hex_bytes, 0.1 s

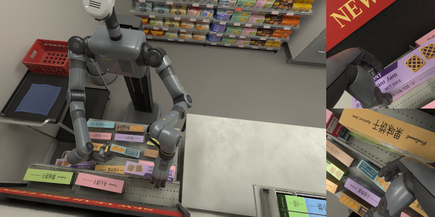R -325 1004 214, 40 54 74, 11 78 -62, 76, tips 17 0 123, 28 93 125, 6 93 125, -17 93 121. L -23 766 58, -12 99 -5, 18 7 98, 46, tips 17 -15 124, 26 -77 125, 6 -78 124, -15 -78 121. Base. Camera 1254, 1 89 45, 100 -1 0

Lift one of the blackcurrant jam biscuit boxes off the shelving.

80080080080080080035A8008008008008008008008008008008008008A78DD8D58127C9833AD5800800800800800800800800800800800800800800800
